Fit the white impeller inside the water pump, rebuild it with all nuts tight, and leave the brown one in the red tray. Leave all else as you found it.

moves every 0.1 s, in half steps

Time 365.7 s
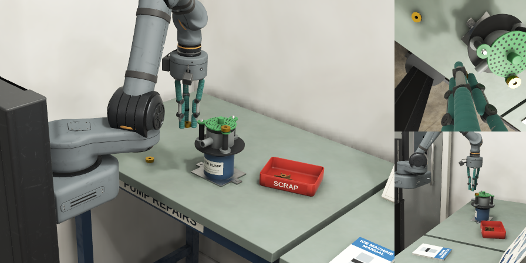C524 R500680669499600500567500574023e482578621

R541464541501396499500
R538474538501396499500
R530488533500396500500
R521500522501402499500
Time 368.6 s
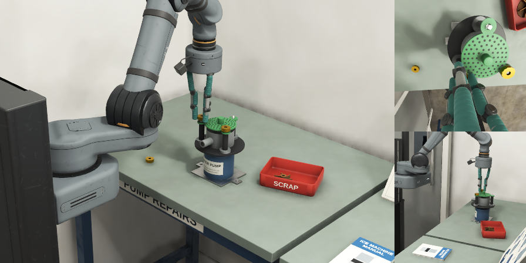C524 R509681678500600501599500485023e487583630

R500502500499620501500
R500502500499618501500e501502501
R500502500499618501500
R500502500499620501500
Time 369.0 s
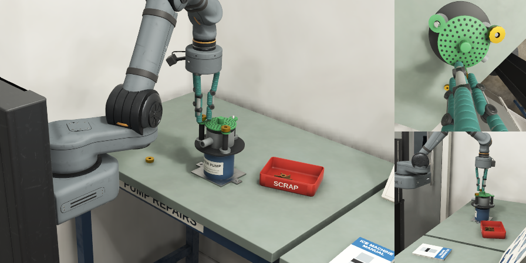C524 R509681678500600501550500413023e486582630

R500500500499622501500
R500500500499620501500
R500500500497618500500
R500500500497616500500
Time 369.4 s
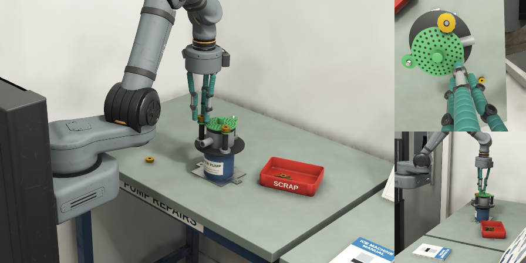C524 R509681678500600500463500407023e485582631

R501500501499618501500
R501500501497618500500e501500501
R501500501497618500500
R501500501500620500500
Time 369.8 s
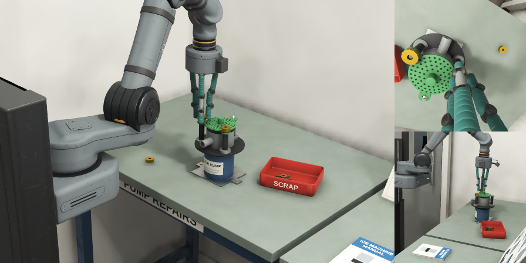C524 R509681678500600500404500471023e485581632

R501500501499620499500
R501500501497610500500
R501500501500570500500
hold
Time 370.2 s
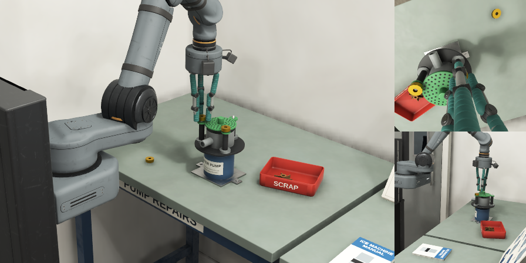C524 R509681678500600500406500535023e484580633

hold
hold
R501500499500500500511
R501500499500492500500
R500500500500450500500
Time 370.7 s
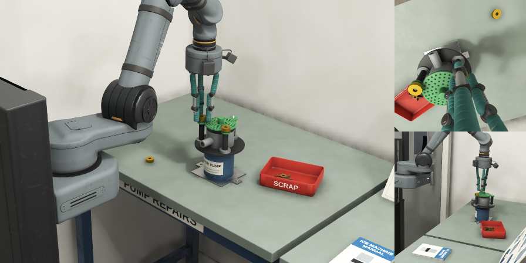C524 R509681678500600500404500528023e484580633

R500500500500404500500
R501500501500384500500
R501500501501382499500
R501500501503382500500
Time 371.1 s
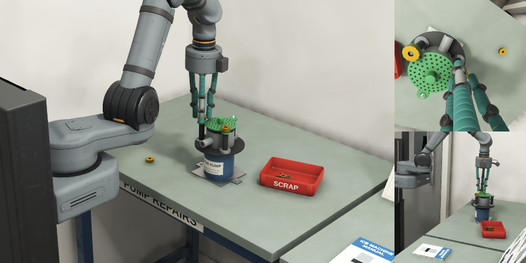C524 R509681679501600500416501446032e485581632

R500500497501382501500
R499500499500382500500
R500500500500380500500
R500500500500380500500
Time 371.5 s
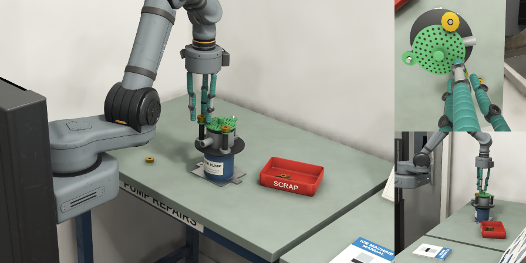C524 R509681678500600500490500401035e485581631

R500500500501382501500
R500500500501380501500
R500500500500382500500
R500500500500382500500
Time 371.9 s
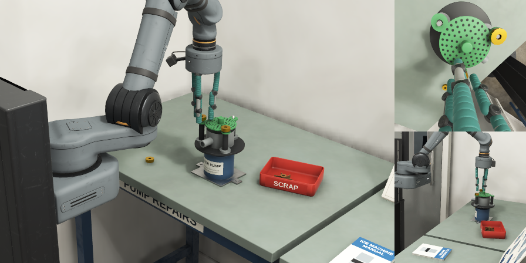C524 R509681678500600500572500430035e486582631

R500500500500380500500
R500500500501382501500e507508493
R500500500501380501500
R500500500500382500500
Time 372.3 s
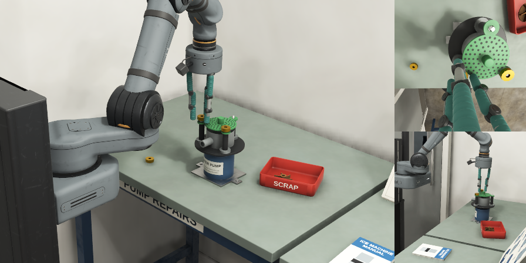C524 R509681678500600500599500513035e487583629

R500500500500382500500
R499500501500380500500
R500500500501382501500
R501500499501382501500
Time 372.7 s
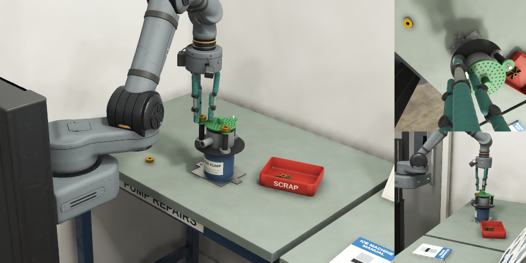C524 R509681678500600500552500585035e487584629

R500500500500382500500
R500500500500380500500
R500500500500388500482
R500500500501430499500
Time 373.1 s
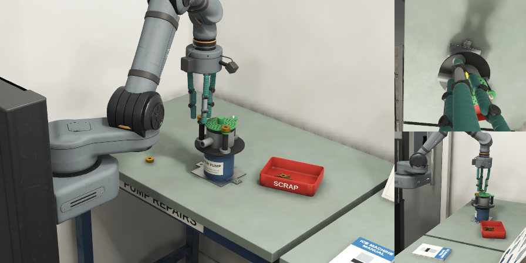C524 R509681679500600500472500596032e488584629

R500500500501484499500
R500500500500548500500
R501500499499596501500
R501500499499616501500
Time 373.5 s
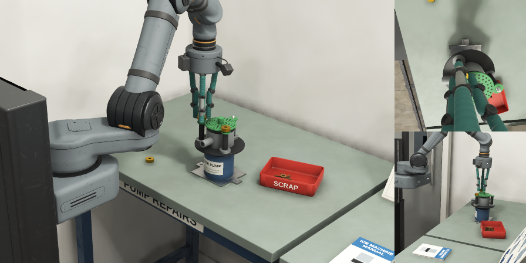C524 R509681679500600500516500599024e487584629

R501500499499620499500e501502499
R501500499499620499490
R501500499500618500500
R500500500499618501500
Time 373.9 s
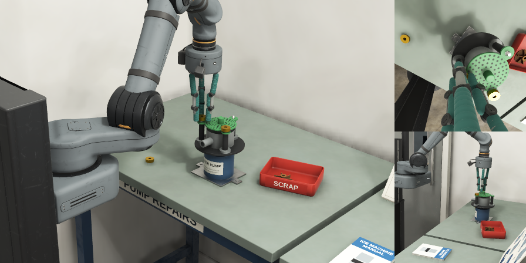C524 R509681679500600500587500550023e487584629

R500500500499618501500
R500500500500620500500
R500500500497620500500
R500500500497620500500
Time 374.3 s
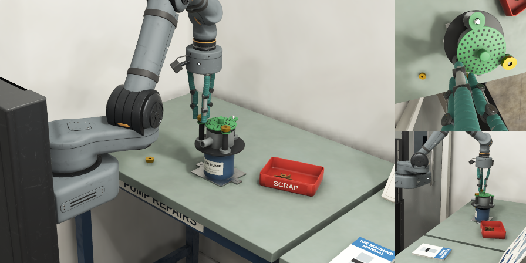C524 R509681679500600500593500463023e487583630

R500500500500620500500
R500500500500620500500
R500500500497620500500
R500500500500620500500
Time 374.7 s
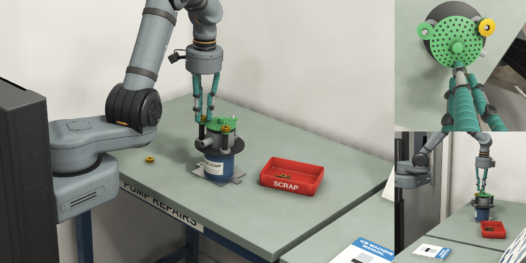C524 R509681678500600500529500404023e486582631

R500500500500620500500
R500500500497620500500
R500500500497620500500e499502501
R500500500500618500500
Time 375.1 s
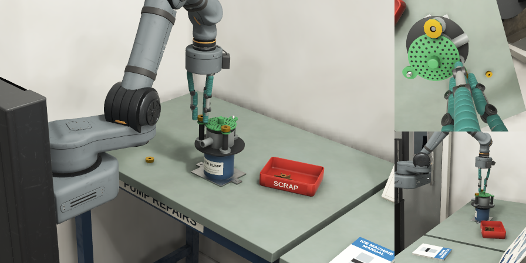C524 R509681678500600500443500418023e486582631

R500500500500618500500
R501500501497620500500
R501500501497620500500
R501500501499620499500
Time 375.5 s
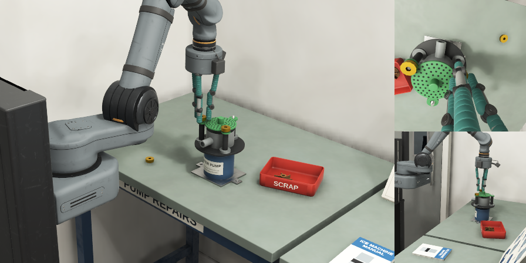C524 R509681678500600500400500494023e485581632

R501500501499610499500
R501500501499570501500
hold
R501500501500504500500
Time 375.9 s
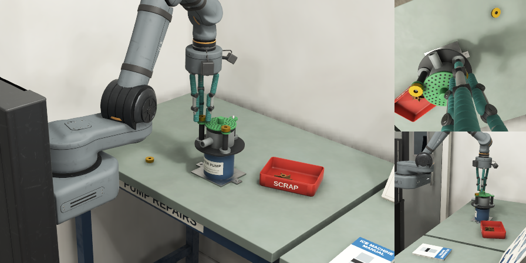C524 R509681678500600500406500535023e484580633

hold
hold
R501500501500498500511
R501500501500490500500
R501500501500450500500
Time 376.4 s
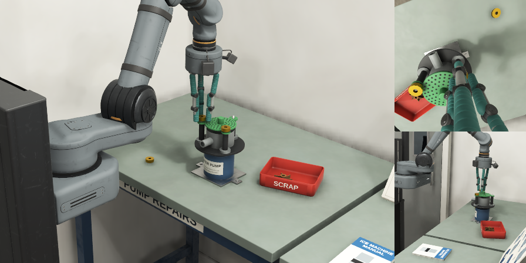C524 R509681679500600501406500533028e484580633

R500500500500406500500
R500500497500384500500
R499500499500380500500
R500500500501382501500
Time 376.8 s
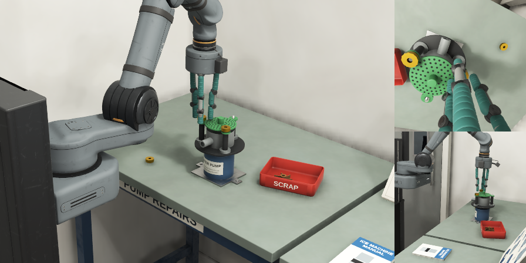C524 R509681678500600500410500456035e485581632

R500500500501380501500
R500500500501382501500e508506491
R500500500501382499500
R501500499501382499500
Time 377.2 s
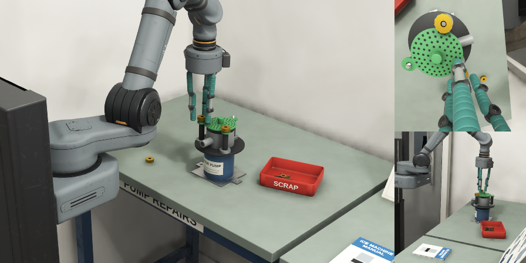C524 R509681679500600500479500402035e486582631

R500500500501382501500
R499500501500382503500
R500500500500380500500
R500500500500380500500
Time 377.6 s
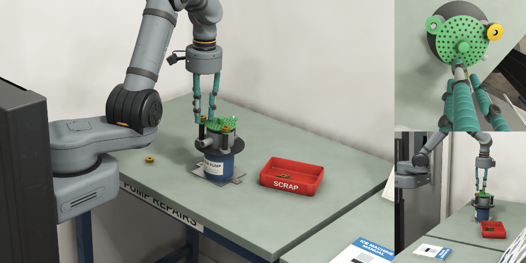C524 R509681679500600500563500423035e486583630

R499500499501382501500
R500500500501382501500
R500500500500380500500
R500500500500380500500
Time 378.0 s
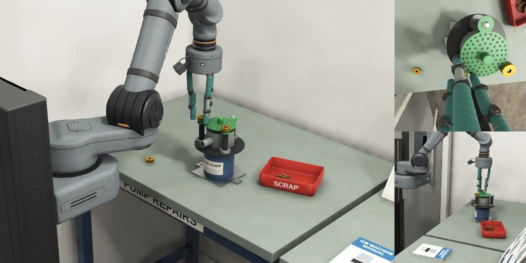C524 R509681678500600500600500501035e487583630

R500500500500382500500
R500500500500382500500
R500500500501380501500
R500500500501380501500
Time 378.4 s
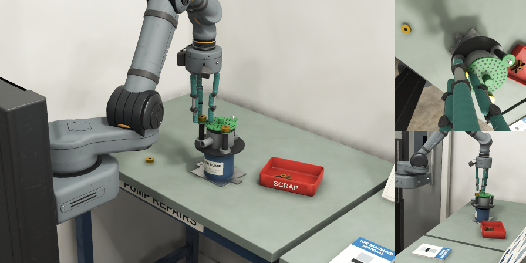C524 R509681678500600500561500579035e487584629

R500500500500382500500
R500500500500380500500
R500500500500390500482
R500500500500432500500
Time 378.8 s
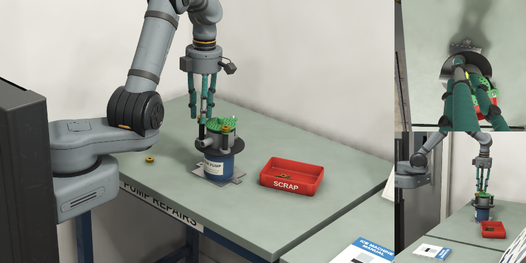C524 R509681678500600500478500598033e487584629

R500500500500484500500
R500500500500546500500e503504494
R501500499500596500500
R499500499500616500500
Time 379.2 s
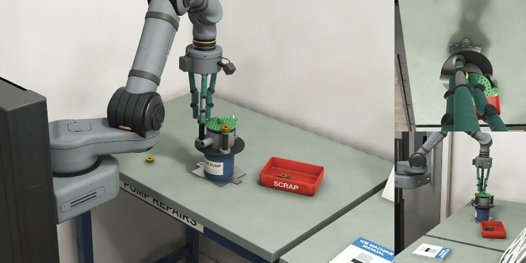C524 R509681679500600500504500600024e488585629

R500500500500622500500
R500500500500620500490
R500500500497620500500
R500500500497618500500
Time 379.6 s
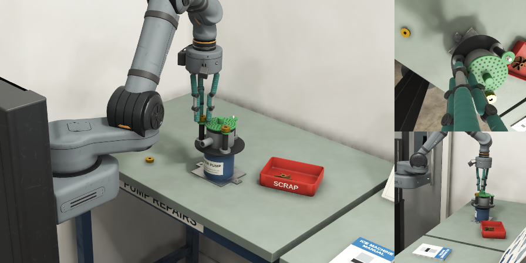C524 R509681678500600500581500558023e487584629

R500500500500618500500
R500500500500618500500
R500500500499620501500
R500500500499620499500
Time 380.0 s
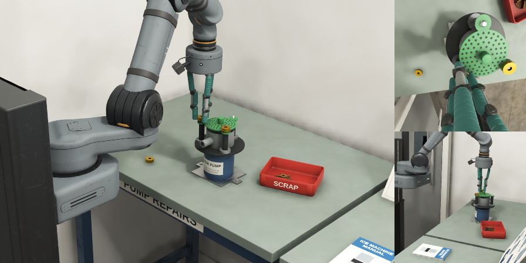C524 R509681678500600500596500474023e487583630

R500500500497620500500
R500500500499620501500e503502503
R500500500500618500500
R500500500500618500500
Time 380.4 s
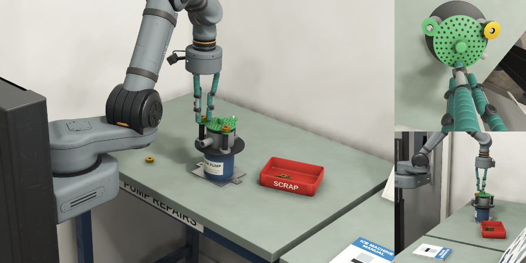C524 R509681678500600500539500408023e486582630

R501500501497620500500
R501500501497618500500
R501500501499620499500
R501500501499618499500
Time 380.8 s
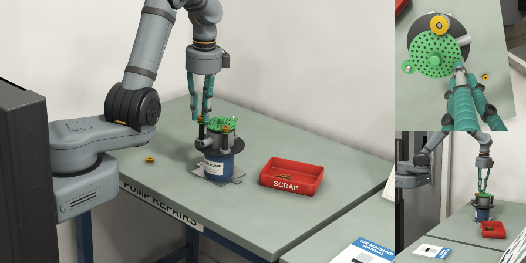C524 R509681678500600500452500412023e486582631

R501500501499618499500
R501500501499620499500e499500501
R503500500497618500500
R503500500497618500500
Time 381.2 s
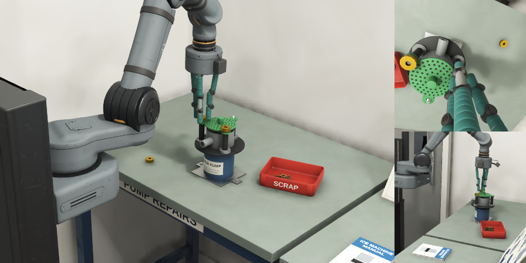C524 R509681679500600501402500482023e485581632

R501500499497612500500
R501500499499570499500
R501500499499524499500
hold
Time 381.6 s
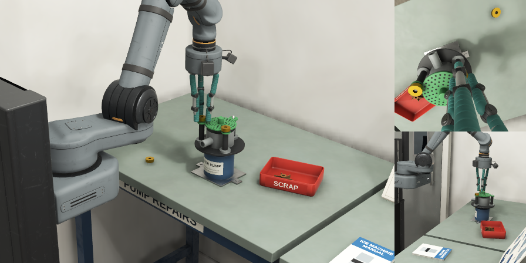C524 R509681679500600501406500535023e484580632

hold
R501500499499500501511
R501500499499490501500
R501500499499450499500
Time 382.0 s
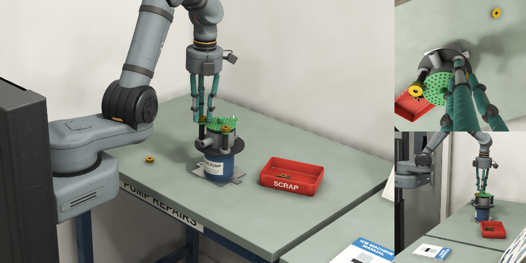C524 R509681678499600500406499533031e485581632

R499500501501406499500
R499500501501384499500
R500500500500380500500
R500500500500380500500
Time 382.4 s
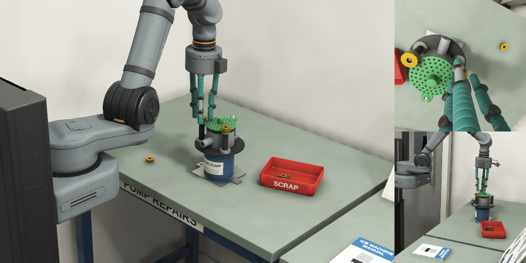C524 R509681678500600500410500456035e485581632

R500500500501382501500
R500500500501382501500
R500500500500382500500
R500500500500382500500
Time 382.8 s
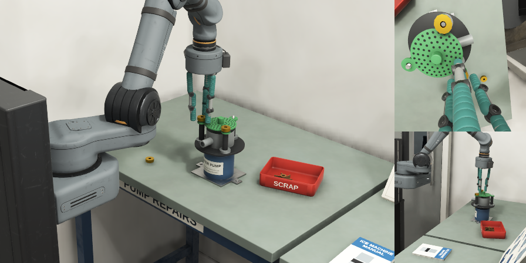C524 R509681678500600500478500402035e486582631

R499500501501380501500
R500500500501382501500
R501500499501380501500
R500500500500380500500
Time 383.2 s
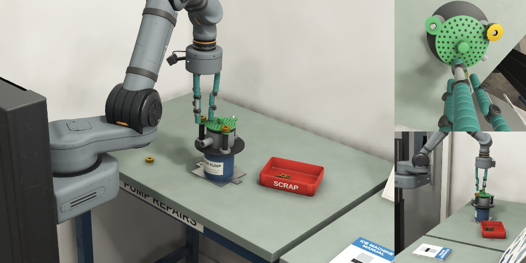C524 R509681678500600500563500423035e486582631

R500502500500382500500
R500502500501382501500
R500500500501380501500e507508493
R499500499500382500500
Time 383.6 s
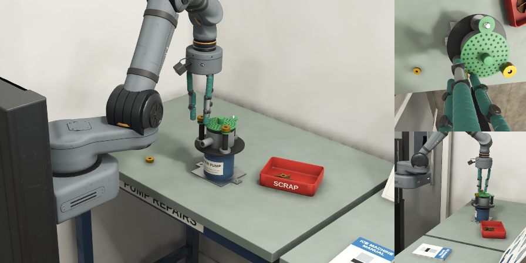C524 R509681679500600500600500502035e487583630

R500500500500382500500
R499500501501382501500
R500500500501382501500
R501500499500382500500
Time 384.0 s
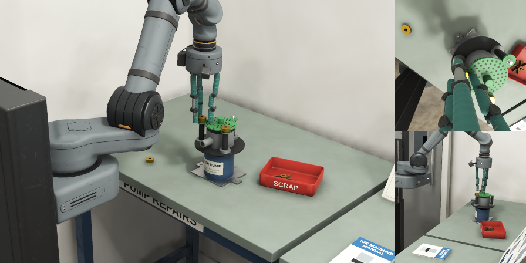C524 R509681679500600500562500579035e488584629

R500500500501380499500
R499500501501382501500
R500500500500390500482
R501500499500432500500
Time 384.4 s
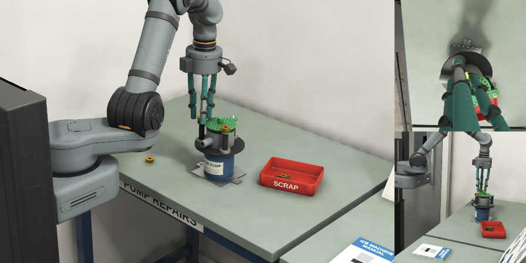C524 R509681678500600500479500598034e488584629

R500500500500482500500
R500500500500546500500
R500500500500596500500
R500500500500616500500
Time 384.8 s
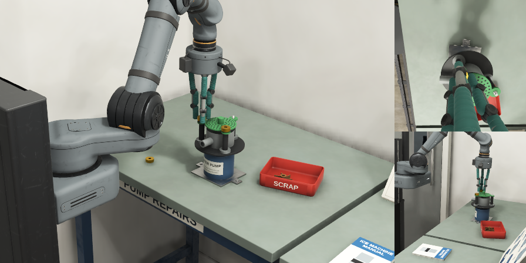C524 R509681679500600500504500600024e488584629

R500500500499620499500
R500500500497620500490e500502500
R500500500499620501500
R500500500500618500500
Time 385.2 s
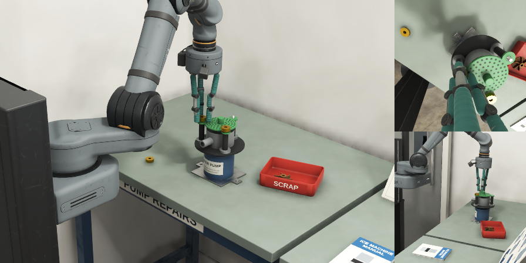C524 R509681678500600500581500559023e487584629

R500500500500620500500
R500500500500618500500
R500500500499620501500
R500500500499620501500
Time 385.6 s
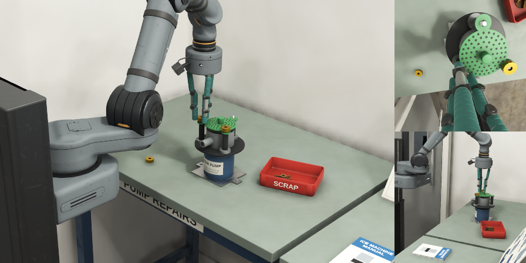C524 R509681678500600501596500473023e487583630

R501500501497618500500
R501500501497618500500
R501500501499620499500e500500500
R501500501499618499500
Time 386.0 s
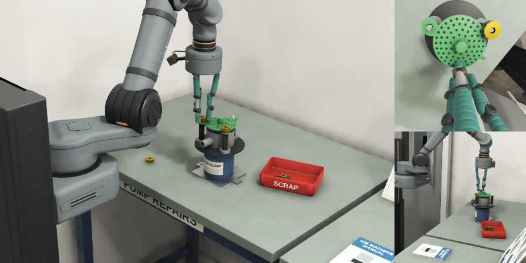C524 R509681678500600500539500408023e487583630

R501500501500618500500
R501500501500620500500
R501500501499620499500
R503500500499618499500
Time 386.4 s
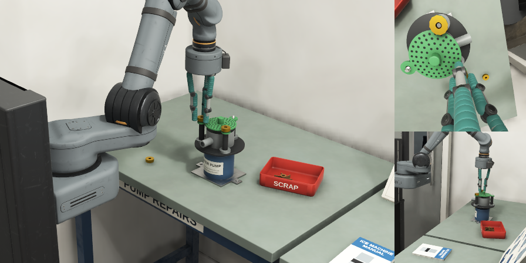C524 R509681679500600500452500412023e486582631

R503500500497618500500
R501500499497620500500
R501500499499618499500
R501500499499620499500
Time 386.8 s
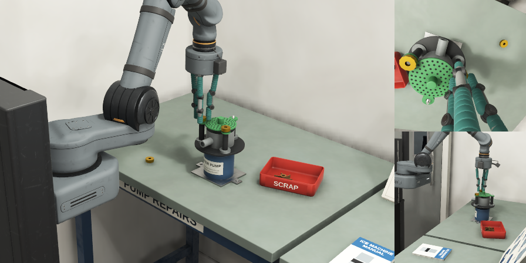C524 R509681679500600501401500483023e485581632

R501500499497610500500
R501500499497568500500
hold
R501500499500504500500
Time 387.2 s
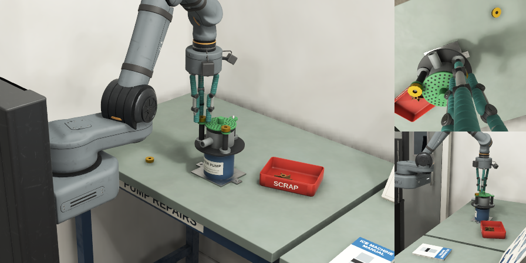C524 R509681679500600500406500535023e484580633

hold
hold
R501500499500500500511
R501500499500490500500
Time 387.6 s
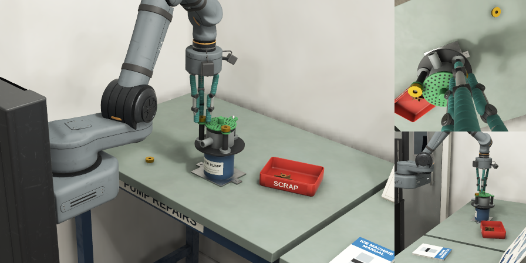C524 R509681679500600501407500536024e484580633

R501500499500448500500e508506494
R497500500500404500500
R499500499500384500500
R499500501500380500500
